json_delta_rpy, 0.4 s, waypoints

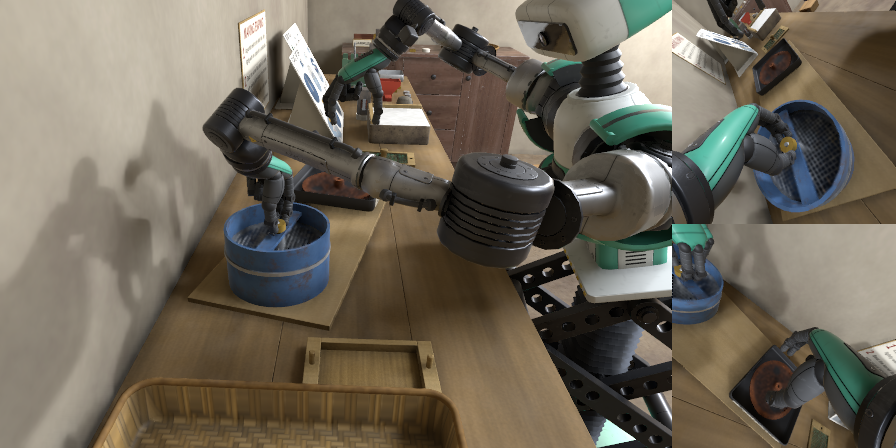R 519 -89 214, 0 0 -100, 99 15 0, 70, tips 15 4 124, 23 89 125, 7 89 125, -10 40 66, -21 39 59. L 601 205 117, 2 1 -100, 5 100 1, 19, tips 16 -30 124, 24 -64 126, 7 -63 125, -10 -43 56, -22 -42 51. Base. Camera 391 866 486, 15 -87 -48, -98 -18 2

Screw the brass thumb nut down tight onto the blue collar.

{"right": {"position": {"x": 0.3, "y": -0.1, "z": -0.4}, "rotation": {"roll": 0.0, "pitch": 0.1, "yaw": 0.0}, "thumb": {"thumb_x": 0.1, "thumb_y": -0.4, "thumb_z": -0.4}, "index": {"index_x": 0.0, "index_y": 0.2, "index_z": 0.0}, "middle": {"middle_x": 0.0, "middle_y": 0.2, "middle_z": 0.0}, "ring": {"ring_x": 0.0, "ring_y": -0.2, "ring_z": -0.4}, "little": {"little_x": 0.2, "little_y": -0.1, "little_z": 0.0}}, "left": {"position": {"x": -0.3, "y": -1.8, "z": -0.9}, "rotation": {"roll": -0.4, "pitch": 0.9, "yaw": -43.6}, "grip": 0.04, "thumb": {"thumb_x": -1.9, "thumb_y": -14.2, "thumb_z": -4.0}, "index": {"index_x": -1.5, "index_y": 8.6, "index_z": -2.5}, "middle": {"middle_x": -0.2, "middle_y": 6.4, "middle_z": -2.5}, "ring": {"ring_x": -0.4, "ring_y": -0.6, "ring_z": -0.3}, "little": {"little_x": 0.7, "little_y": 0.9, "little_z": 0.7}}}
